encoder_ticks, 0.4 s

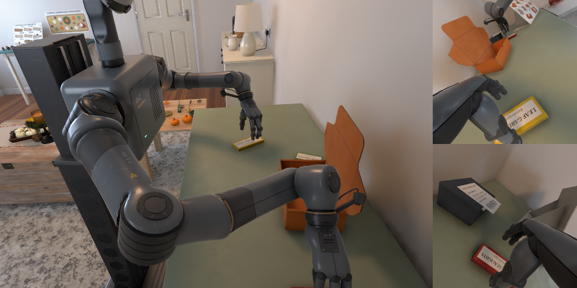R joints 55 62 -68 96 48 -103 132, 596 -360 844, 0 -4 -100, 7 -100 4, 73, tips 17 2 123, 28 92 125, 6 92 124, -13 40 67. L joints -15 63 7 128 87 -67 -30, 420 294 846, -6 -7 -100, -57 82 -3, 84, tips 16 4 124, 28 -97 125, 6 -97 125, -13 -40 67. Torso joints 596. Base. Camera 428 -690 1406, -13 84 -53, 99 11 -6
2671,2752,1273,3145,2596,876,3552,73,17,2,123,28,92,125,6,92,124,-13,40,67,1875,2762,2130,3509,3041,1282,1712,84,16,4,124,28,-97,125,6,-97,125,-13,-40,67,596,0,0,2048

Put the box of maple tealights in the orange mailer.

2647,2740,1263,3137,2580,893,3563,71,17,3,123,28,90,125,6,91,124,-13,40,67,1858,2744,2097,3498,3009,1312,1685,79,16,3,124,28,-95,125,6,-95,125,-13,-40,66,596,0,0,2048
